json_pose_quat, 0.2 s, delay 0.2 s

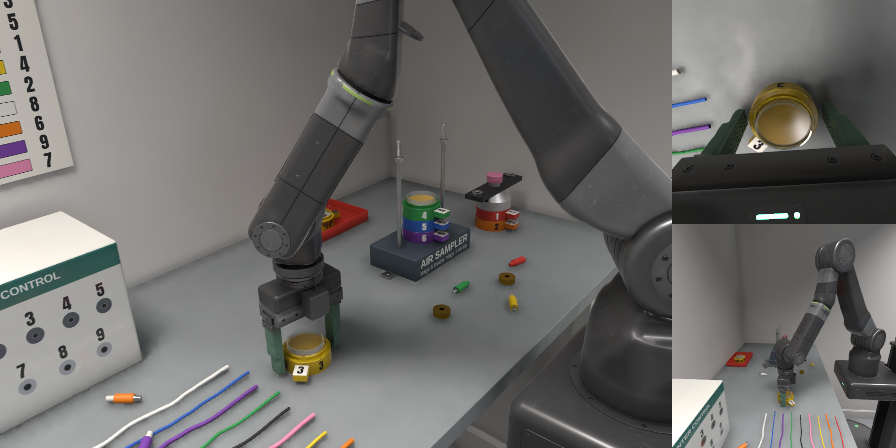R 460 176 817, 0 0 -100, -14 -99 0, 86. Base. Camera -73 635 1323, 65 -65 -40, -72 -69 -5
{"arm": {"position": [0.460, 0.176, 0.817], "rotation": [0.001, 0.998, -0.069, -0.002], "gripper": 0.086}, "base": [0.000, 0.000, 0.000]}

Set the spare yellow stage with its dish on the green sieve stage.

{"arm": {"position": [0.459, 0.176, 0.817], "rotation": [0.002, 0.997, -0.071, -0.003], "gripper": 0.061}}
